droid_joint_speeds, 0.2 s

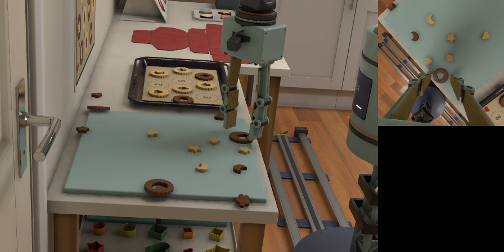R joints -33 41 133 -3 7 -6, 497 303 852, 0 -1 -100, 67 -74 1, 67. Torso joints 160. Camera 685 1638 1399, -4 -92 -39, -100 2 7

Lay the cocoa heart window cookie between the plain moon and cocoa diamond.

[-0.01, 0.03, -0.01, -0.01, -0.02, 0.02, 0.62, 0.000]
